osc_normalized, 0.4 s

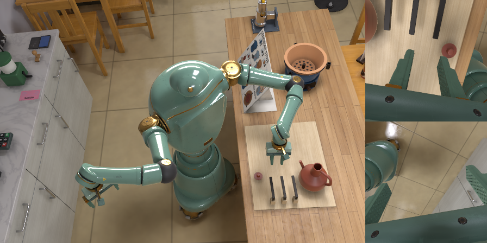R 195 -579 432, 0 0 -100, 0 -100 0, 110. L 484 155 194, 17 -16 -97, -65 -76 1, 35. Base. Camera 935 -537 1821, -49 26 -84, 62 78 -12

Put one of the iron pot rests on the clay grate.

[0.002, -0.002, -0.001, 0.000, 0.000, 0.000, -1.00, 0.211, -0.363, -0.032, -0.013, -0.030, -0.020, 0.36, 0.000, 0.000, 0.000]
